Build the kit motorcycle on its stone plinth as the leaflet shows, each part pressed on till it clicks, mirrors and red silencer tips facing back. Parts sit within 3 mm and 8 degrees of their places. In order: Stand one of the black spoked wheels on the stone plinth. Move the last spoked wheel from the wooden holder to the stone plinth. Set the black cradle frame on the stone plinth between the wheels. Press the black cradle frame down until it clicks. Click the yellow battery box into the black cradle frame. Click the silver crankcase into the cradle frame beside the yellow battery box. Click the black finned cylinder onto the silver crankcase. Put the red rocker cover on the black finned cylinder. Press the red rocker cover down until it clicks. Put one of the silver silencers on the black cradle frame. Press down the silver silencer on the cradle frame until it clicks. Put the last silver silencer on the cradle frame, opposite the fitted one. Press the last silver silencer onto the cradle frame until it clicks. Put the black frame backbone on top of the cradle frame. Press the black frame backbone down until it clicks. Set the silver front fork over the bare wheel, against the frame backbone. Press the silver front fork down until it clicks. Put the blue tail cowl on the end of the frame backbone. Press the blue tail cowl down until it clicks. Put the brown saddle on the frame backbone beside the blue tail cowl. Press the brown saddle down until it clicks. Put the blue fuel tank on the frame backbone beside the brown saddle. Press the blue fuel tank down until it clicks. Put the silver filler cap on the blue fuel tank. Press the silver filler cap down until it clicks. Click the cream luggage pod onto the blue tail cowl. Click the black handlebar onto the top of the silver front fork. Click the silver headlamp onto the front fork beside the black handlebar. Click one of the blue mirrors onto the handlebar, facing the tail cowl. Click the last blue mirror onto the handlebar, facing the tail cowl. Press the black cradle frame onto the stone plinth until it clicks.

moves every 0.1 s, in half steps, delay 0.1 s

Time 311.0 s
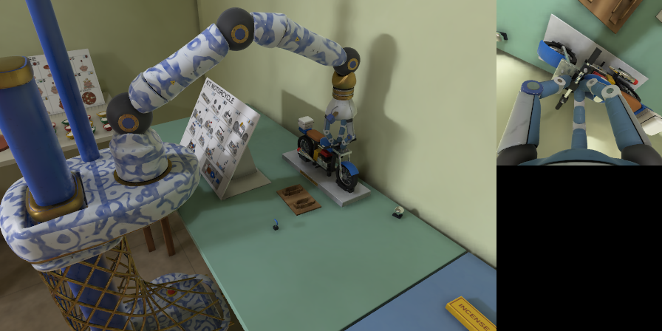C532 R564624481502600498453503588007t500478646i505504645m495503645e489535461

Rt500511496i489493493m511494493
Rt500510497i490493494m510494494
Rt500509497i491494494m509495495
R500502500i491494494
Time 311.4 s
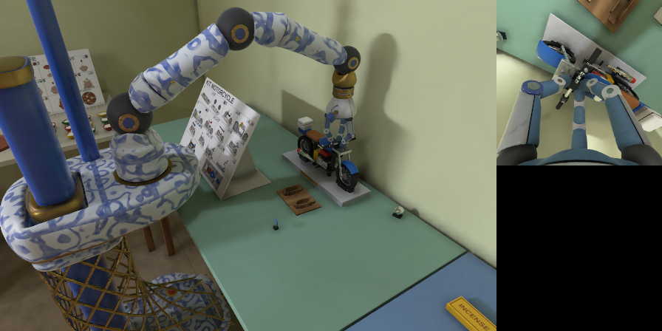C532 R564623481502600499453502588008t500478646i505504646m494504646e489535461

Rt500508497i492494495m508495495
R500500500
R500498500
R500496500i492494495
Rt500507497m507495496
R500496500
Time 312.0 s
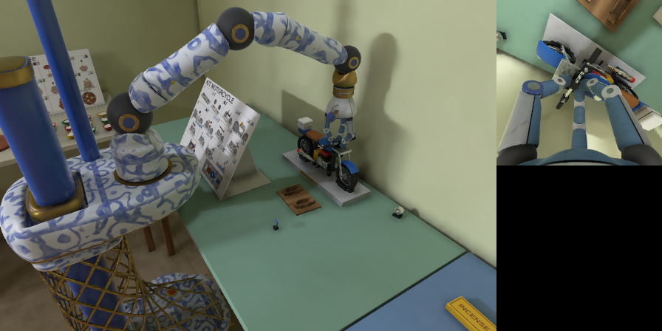C532 R564623481502600499453502588008t500478646i506504646m494504646e489535461

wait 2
R501498498
hold
R501496498i493494495
R501494498
hold
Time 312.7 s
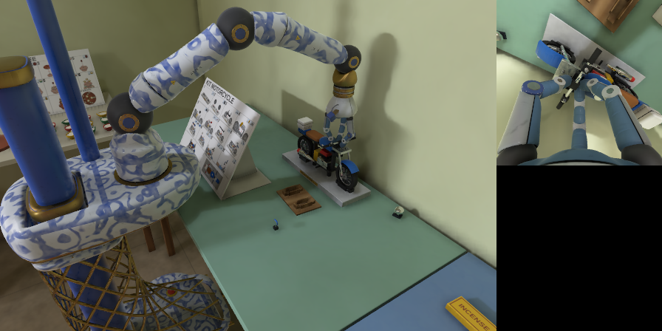C532 R564622482501600499453501588008t500478646i506505646m494504646e489535461

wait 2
R501500498
R501504498
hold
R498504499
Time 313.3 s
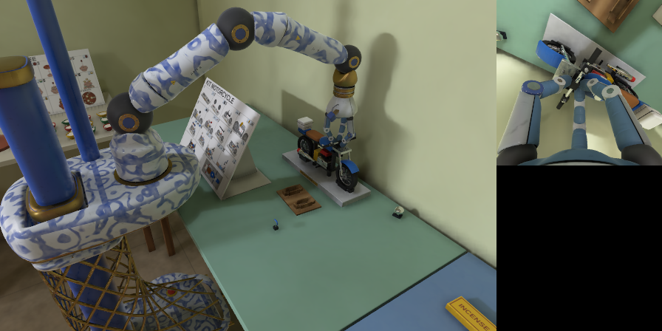C532 R564623481502600499453501588008t500478646i506505646m494504646e489535461

hold
hold
hold
Rt500497499i502500500m498501500
hold
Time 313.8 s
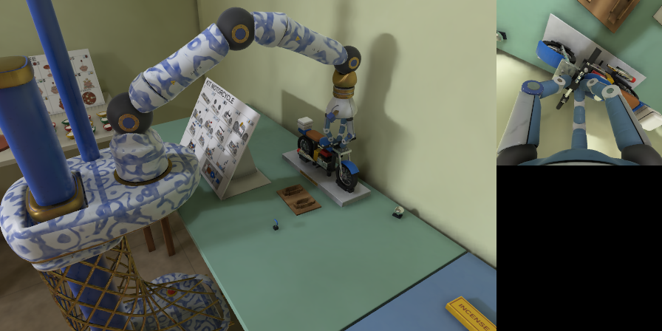C532 R564623481502600499453502588008t500478646i506504646m494504646e489535461

Ri502500500m498501500
Rt500496500i503500500m498501500
Rt500498501m498501500
Rt500499501i503499500m498501500
Rt500501501i503499500m498501500
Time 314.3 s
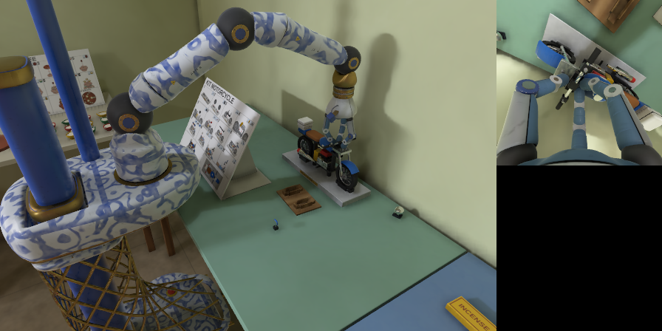C532 R564623481502600499453502588016t500473646i509505646m490506646e489535461

Ri503499500m498501500
Rt500501500i503499500m498501500
Rm498501500
Ri503500500m498501500
Ri502501500m498501500
Ri504503500m495502501
R500492500i504504500m496502501
R500480500i504504500
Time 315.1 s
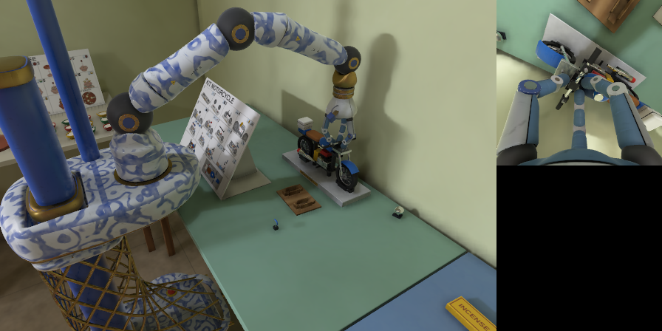C532 R564623481502600499453502588022t500474646i513507645m486508646e489535461

R500464500i504503501
R500454500
R500456500i501500501
R500464500t500499500
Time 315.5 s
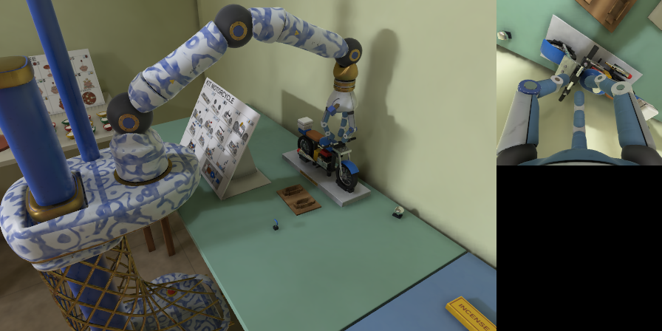C532 R564615481502600499453502588026t500474646i517510646m484509647e487533461

R500480500
hold
hold
hold
hold
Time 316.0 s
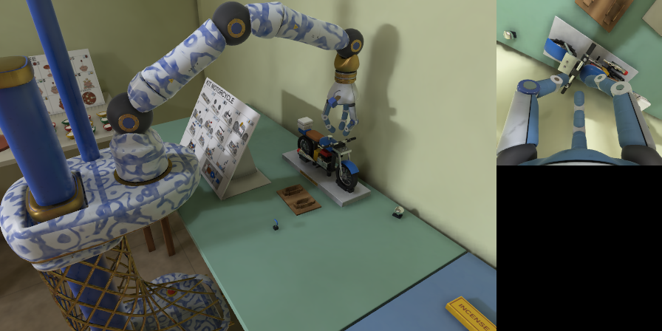C532 R564612481502600499453502588027t500473647i516510647m484509647e487532461

B501496500
B505485500
B511470500
B515458500
B517452500
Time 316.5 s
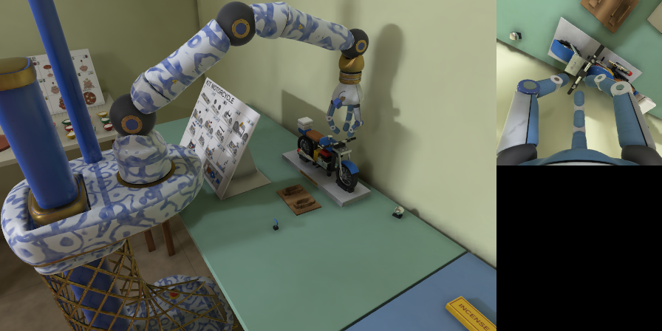C532 R571612476502600499453502588027t500473647i516510647m484509647e495532453

B516452501
B514460501
B510472500
hold
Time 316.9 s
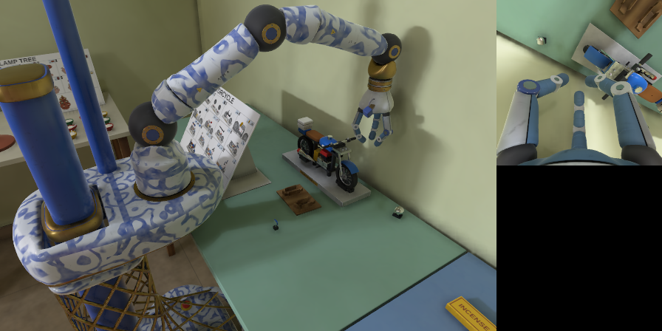C532 R584612464501600499453501588027t500473647i516510647m484509647e506532443

hold
hold
hold
R504502497
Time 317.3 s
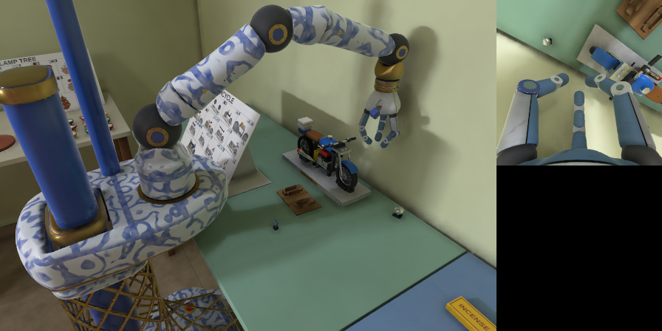C532 R586612462502600499453502588027t500473647i516510647m484509647e509532441

R503510495500498500500
R508522488500494500500
R519542474502488501500
R529562463502484501500
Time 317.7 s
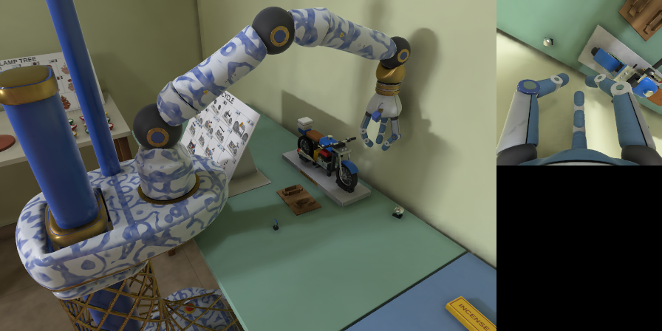C532 R588615460501600499451501587027t500473647i516510647m484509647e511535439

R536582451502478501500
R539594445502476501500
R540598444500474500500
R538594447501476498500
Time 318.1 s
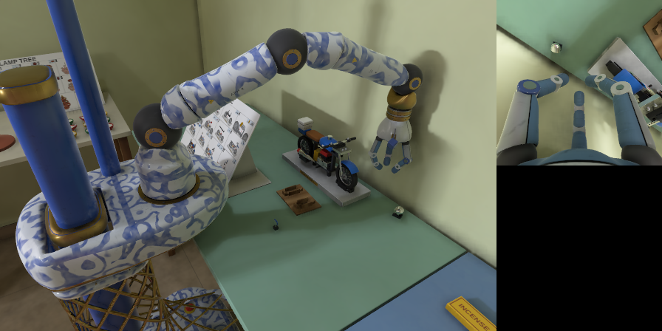C532 R595633450500600501438499578027t500473647i516510647m484509647e520549434

R531580457501482498500
R522564466501486498500
R513542482
R506522492500496500500
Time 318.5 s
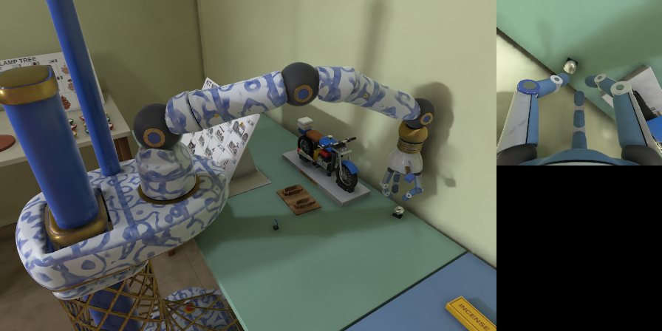C532 R601648441500600501428499569027t500473647i516509647m484509647e524563430

R503508499
hold
hold
hold
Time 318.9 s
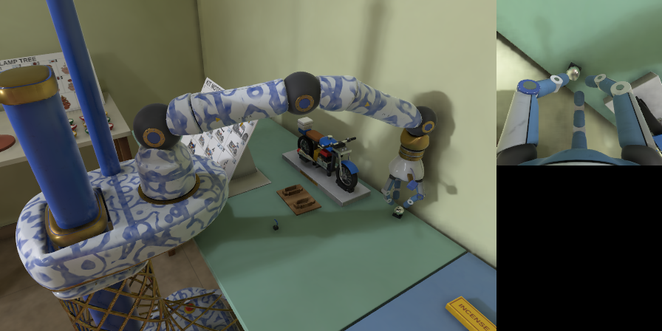C532 R602650441500600501427499569027t500473647i516509647m484509647e525565430

Rt500491500i498499500m501499500
hold
hold
Rm501500500
hold
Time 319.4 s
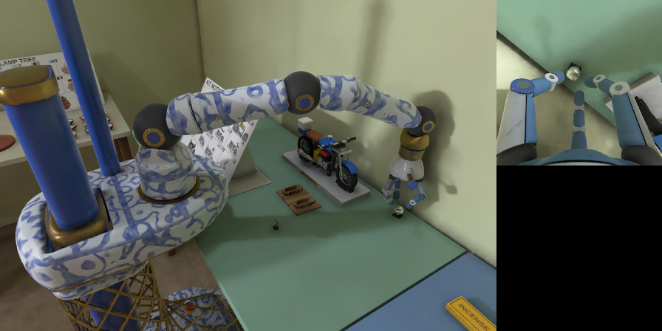C532 R602650441500600501427499569030t500464647i515508647m485509647e525564430

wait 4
R498508499
R496516498499502497500
R496526498
R498532499
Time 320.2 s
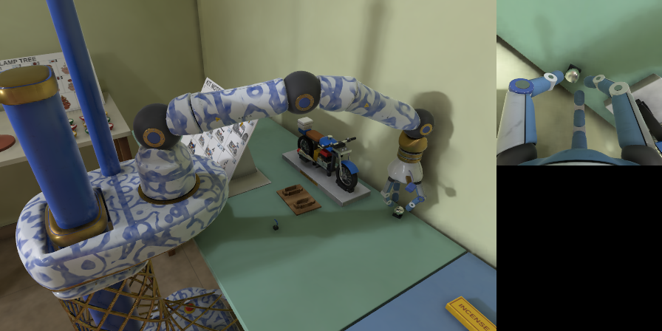C532 R602652441501600501428500569030t500464647i515508647m485509647e525564430

R500528500
R501516498
R500506500
hold
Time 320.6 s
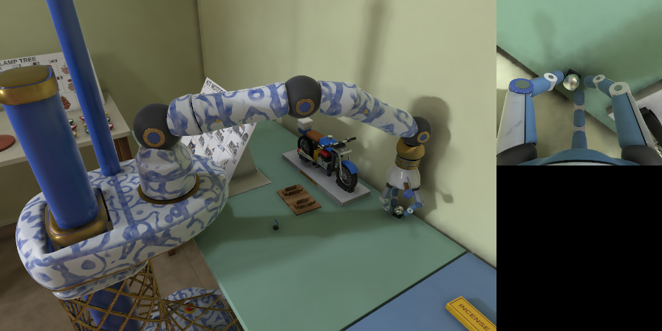C532 R602657441501600501428500570030t500464647i515508647m485509647e525567430

R500500500
hold
Rt500503500i498499500m503498500
Rt500505500i496498500m505497500
hold
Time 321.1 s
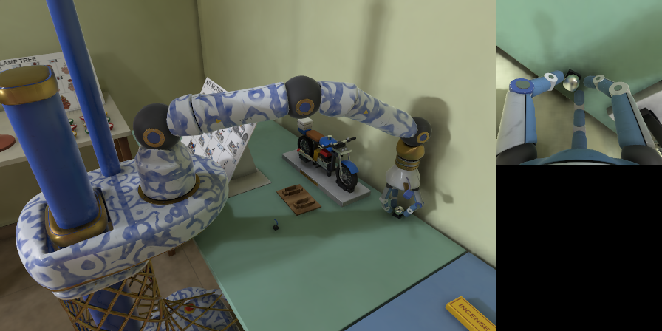C532 R602657441501600501428500570026t500467647i513508647m487508647e525567430

Rt500505500i496497500m505497500
Rt500505500i496497500m505497500
Rt500502500i496497500m503498500
Rt500499500i495498500m500499499
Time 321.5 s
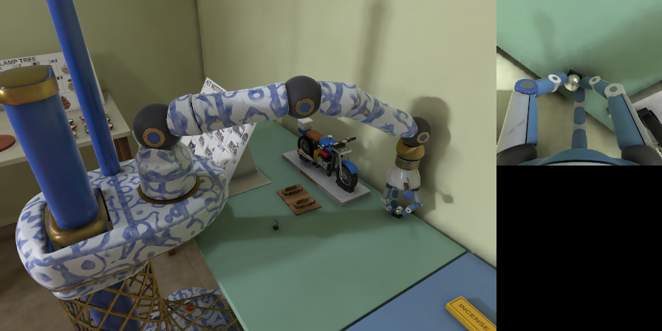C532 R602657441501600501428500570018t500470647i509505647m491506648e525567430

Ri495497500
Rt500504499i497499498m505496497
Rt500509498i495497496m510494496
Rt500510497m510494495
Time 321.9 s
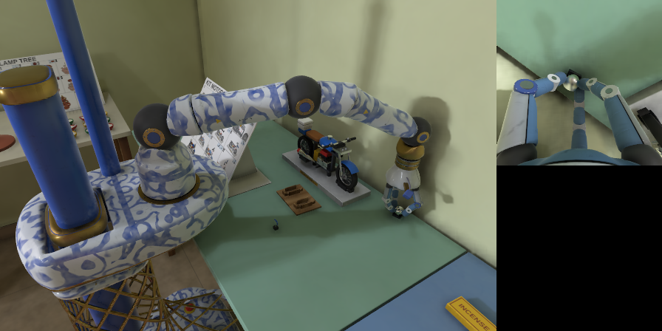C532 R602657441501600501428500570015t500470647i506504647m492505647e525567430

Ri495496496m508494496
Ri494496496
hold
R498494499500504500500m506493496
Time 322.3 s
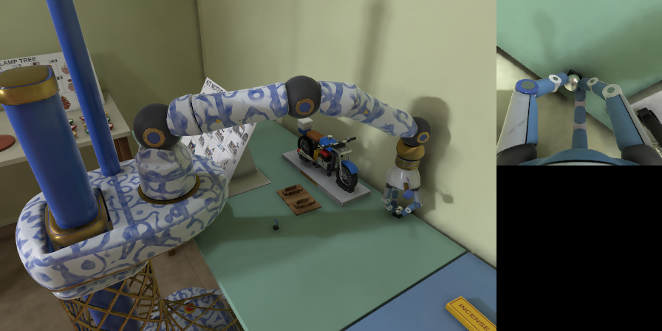C532 R602657441501600501428500570014t500471647i507504646m494506647e525567430

R497486501500510500500
R496470503500524500500
R493456506500542500500
R489440508499564502500i494495496
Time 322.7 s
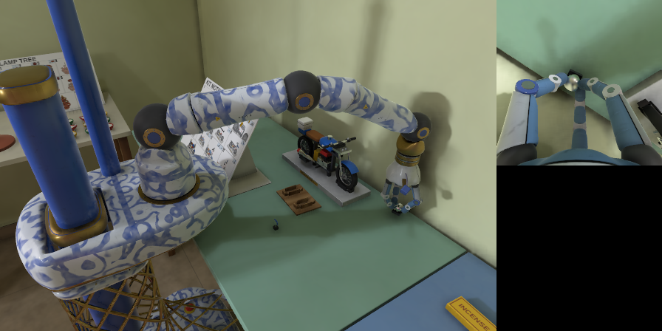C532 R601653441501600501437500578014t500471647i507504646m494505647e525564431

R487430509499582502500t500509497i493494495m507492495
R486424511499592502500t500510497i492494494m508491494
R486424511501594503500i491493494m509491494
R487424509502594501500
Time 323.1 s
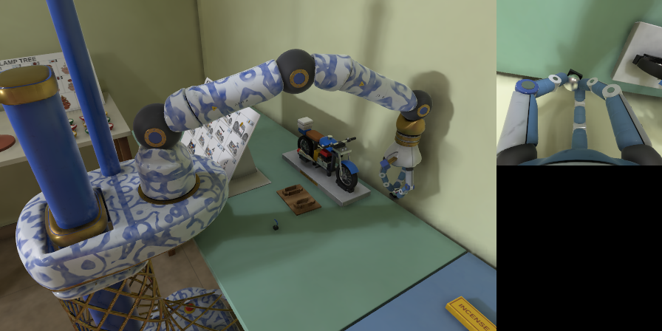C532 R598637443500600500500500600014t500471647i506503646m493505647e520551434

R487424509499596502500i492494495
R487424509499596502500m508492494
R487426509499594502500
R488432507499584502500
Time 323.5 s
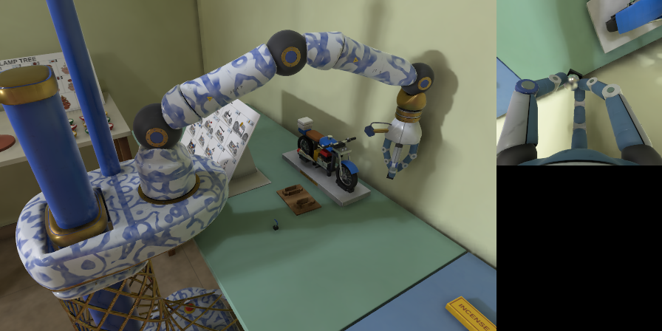C532 R595621445500600500564500577013t500471647i507503646m494505646e516542438

R488442507499572502500
R490458506500554500500
R495472502500534500500
R497486501500516500500t500511496i492494495m507491495
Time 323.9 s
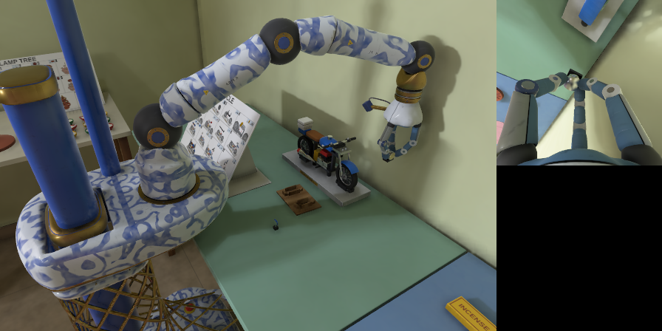C532 R593611446500600500589500545014t500471647i507503646m494505646e513538440

Rt500510496i494495496m505492496
Rt500508497i496496497m504493497
Ri496496498
Rt500509497
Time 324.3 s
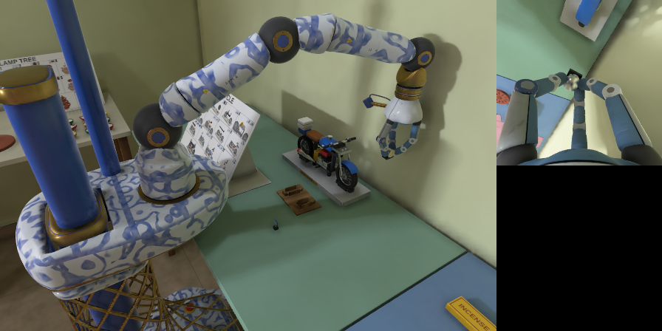C532 R593611447500600500590500543014t500470647i507503646m493504647e513538440

Rt500510497 B499506500
B498516500
B496528500
B494537501
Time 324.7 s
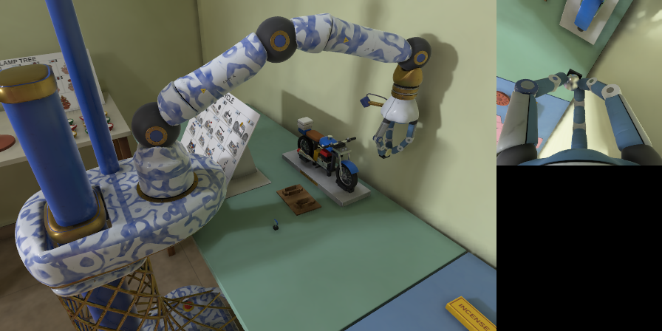C532 R590611450500600500590500543014t500470647i507503646m493504647e511538442

B494543501
B494545500
B494544500
B494540500
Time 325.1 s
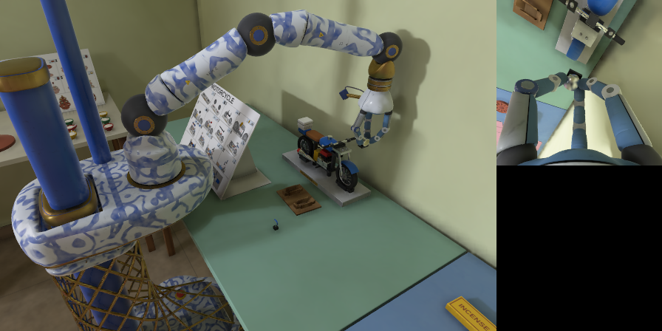C532 R578611467500600500590500543014t500470647i507503646m493504647e498538460

B495533500
B496523500
hold
hold
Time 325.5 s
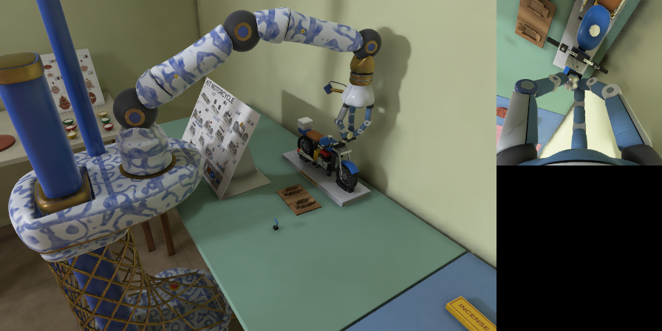C532 R572611475500600500590500543014t500470647i507503646m493504647e492538467

hold
hold
hold
hold
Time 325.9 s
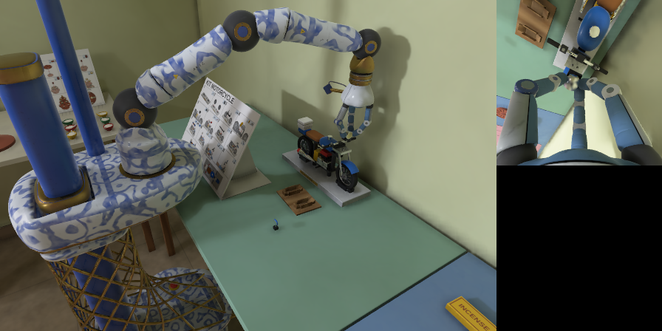C532 R572611474500600500590500543014t500470647i507503646m493504647e492538468

hold
hold
R500508500
R500518500i497495497
R499526502
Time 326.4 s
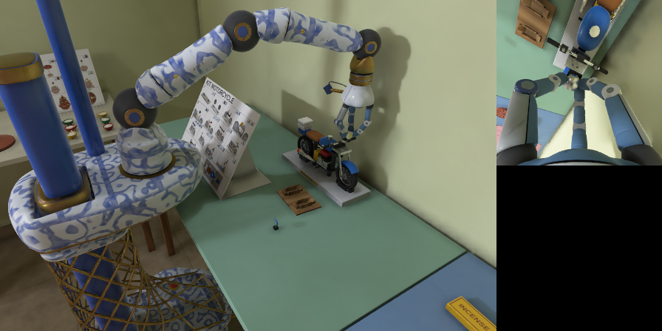C532 R572612474500600500590500543014t500470647i507503646m493504647e492538468

R499526502
R500522500
R500516500
R500510500
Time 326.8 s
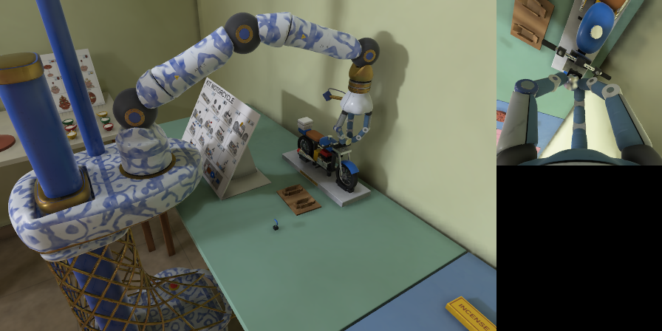C532 R572617474499600500590500543014t500470647i507503646m493504647e493539468

hold
hold
hold
R499500502496502500500
R499504502490502502500
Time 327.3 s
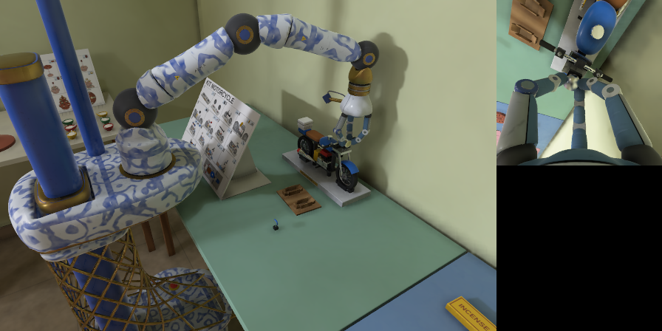C532 R572618474500600500590500543014t500470647i507503646m493504647e493540469

R499506502
R500508500
R498506499
R500506500
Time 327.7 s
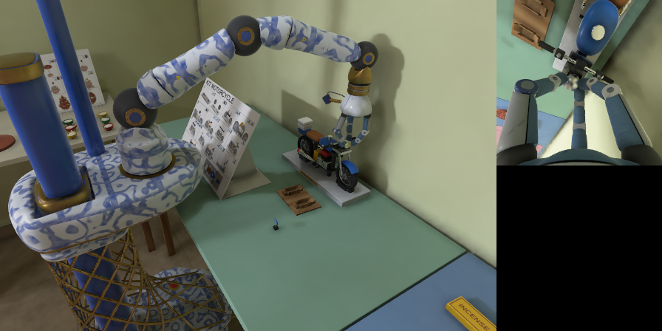C532 R572620475499600496591503542014t500470647i507503646m493504647e493541470

R500506500
R500506500
R500504500
hold
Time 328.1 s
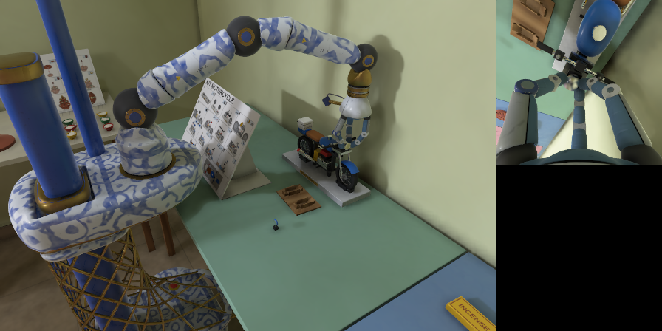C532 R572621475499600496591503542014t500470647i507503646m493504647e493541470

hold
Ri495495497m506492496
Rt500511496i494494496m507492495
Rt500515494i491492493m510489492
Rt500522491i482487486m519484485
R500502500t500524490i480486484m520483483
Rt500520491i485488488m516485487
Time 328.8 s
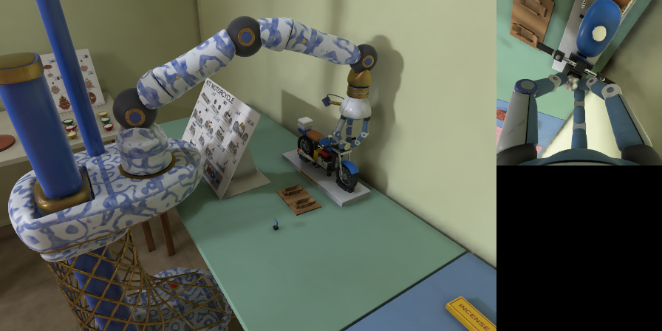C532 R572621475499600496591503542012t500471646i506502645m494504646e493541470

R501504498t500521491i484488487m516485486
R501508498t500524490i482486485m519484484
R501512498t500526488i479485482m522482481
R501516498t500527487i478484481m523481479
R503518499t500526488
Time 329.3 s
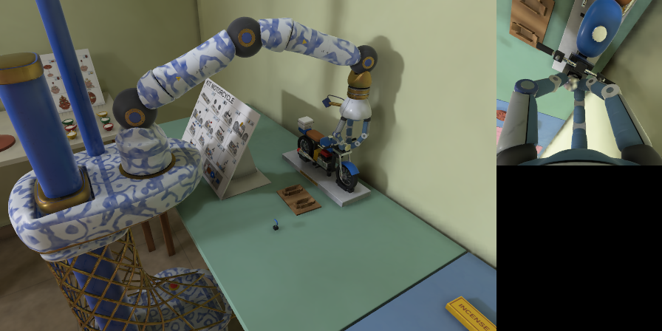C532 R572622474499600496591503542012t500471646i506502645m494504646e494542470

R502524501
R501528503
R499528502t500525489i475487479m526484477
R501526503500500500500
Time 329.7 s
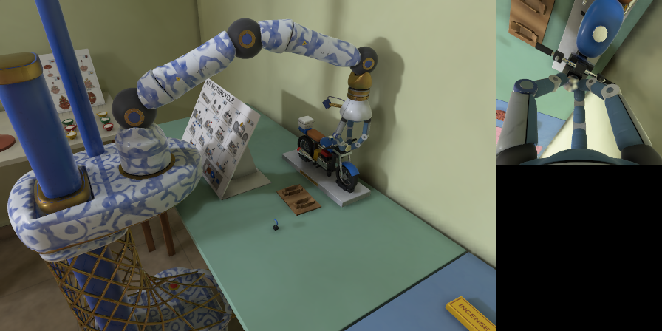C532 R572622474499600495591503542011t500471646i505502645m495504646e494543470

R501526503
hold
hold
R500518504t500520493i480489485m521486483
R499510506t500516495i484491489m518489487
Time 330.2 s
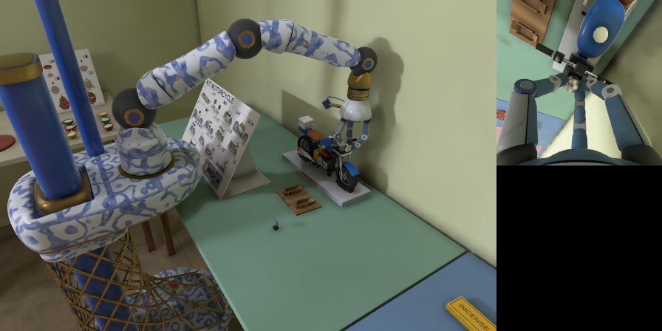C532 R572623474499600495590503542011t500472645i505503644m495504645e494543470

R499502506t500514496i487493491m515490490
R499496506t500512497i489494493m513491492
R500496504t500511497i490495494m511492493
Rt500510497i491495495m510492493
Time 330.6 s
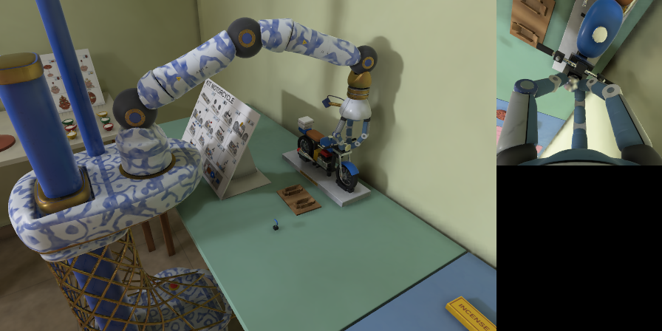C532 R572621475498600495590504543012t500471646i506503645m494505646e494542470

Rm510493494
Rt500509497i492496495m509493494
Rt500509498m508493495
R500498500t500508498i492496496
R500496500i493496496m508494495
R500494500t500507498i494497497m506494496
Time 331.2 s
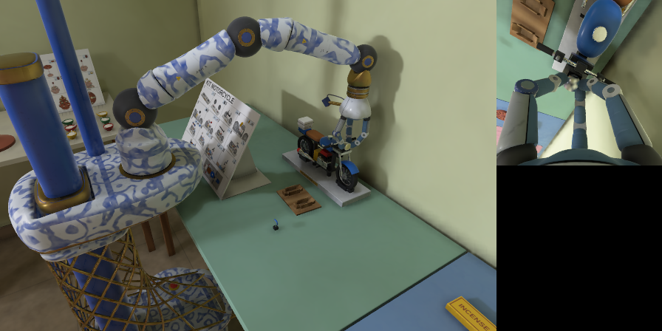C532 R572621475499600495591503542013t500471647i506503646m494505647e493541470

R501492498t500506498i495498497m505495496
hold
Rt500507498i494497497m506495496
R501496498i493496496m507494495
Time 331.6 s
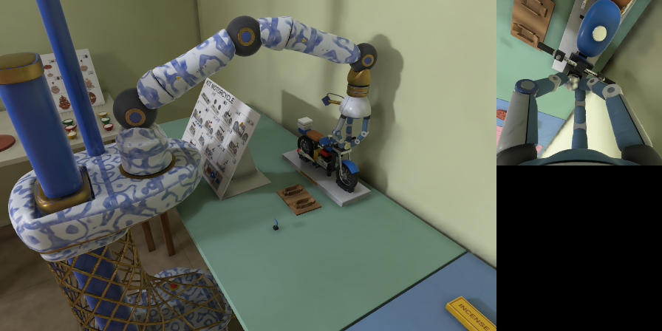C532 R572620475499600496591503542014t500471647i507504646m495505646e493541470

Rt500508497
hold
R501500498
R501502498
R501504498
Rt500507498m506494496
R501502498t500506498i495497497m505495497
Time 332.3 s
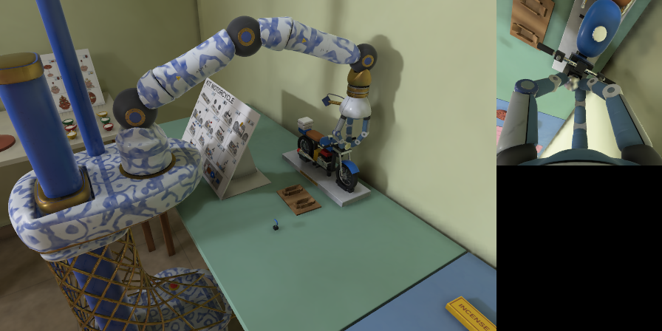C532 R572621475499600495591503542014t500471646i507504646m495505646e493541470

hold
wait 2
Rt500496500i502501500m498501500
hold
Rt500496500
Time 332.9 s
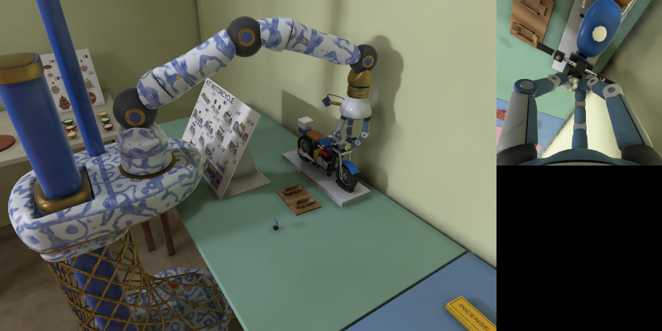C532 R572621475499600495591503542016t500469646i508504646m494506647e494541470

Rt500496500i502502500m498501500
Rm498501500
Ri502502500m497500500
Rt500498500i503502501
Ri503502501m497500500
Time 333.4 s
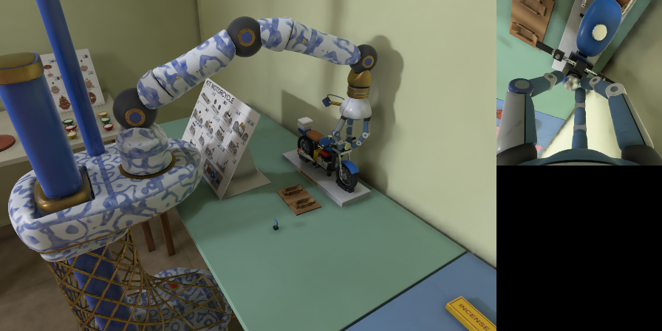C532 R572621475499600495591503542023t500464646i510506646m491507646e494542470

hold
Ri503502501m498501500
Ri503501501m498501500
hold
Ri504501501
R499494502i505502501
R499486502i505502501
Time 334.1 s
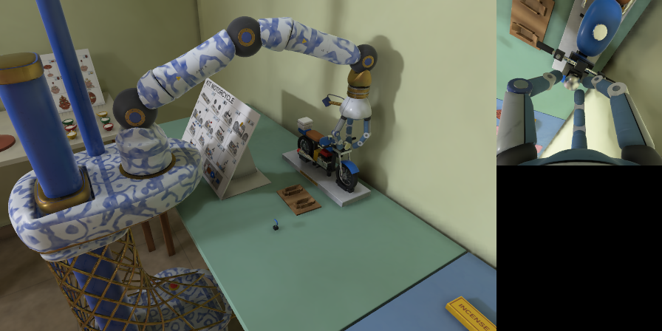C532 R572621474499600496591503542029t500463646i513507647m487508646e494541470

R500468500i504502501
R499452497500502500500i500501500
R489444490500508500500i497499499
R477450483500516500500
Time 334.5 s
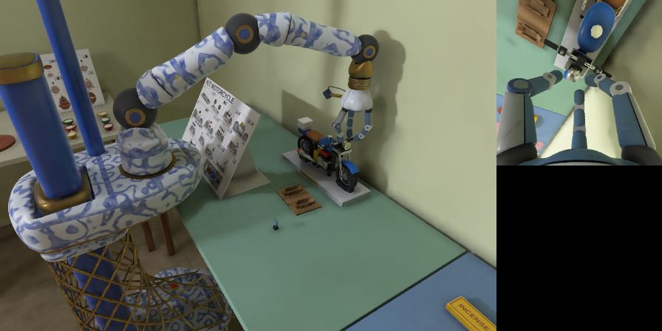C532 R571612474499600496592503540031t500463646i516509647m487508646e492538469

R459474470501528498500
R443504457501540498500i498499500
R425534443503552499500
R415554436503562499500
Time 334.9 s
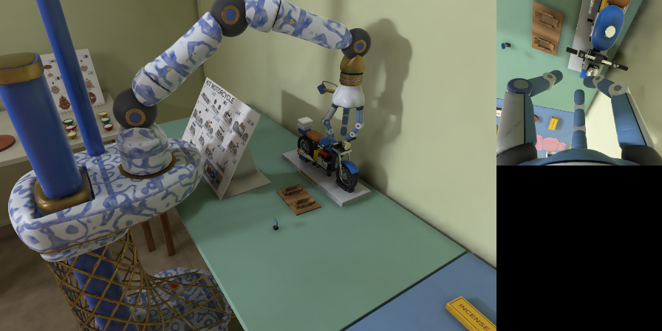C532 R562611467500600497598501519030t500463646i514508647m487508646e485529468

R412562429501566498500
R411562431501566498500
R411564431503564499500
R409564430503564499500
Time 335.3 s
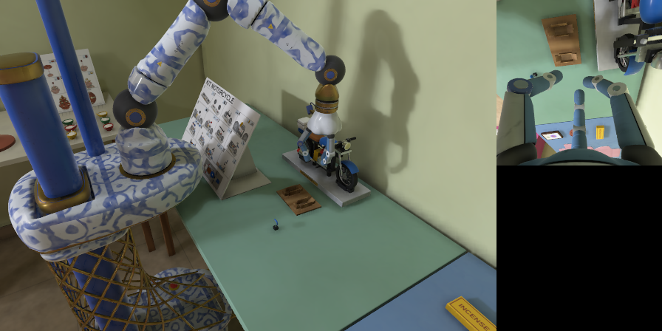C532 R544624453500600499596499472029t500463646i513508647m487508646e477519465

R410564429502564501500
R411564431502564501500
R414562433502562501500
R421560438502558501500
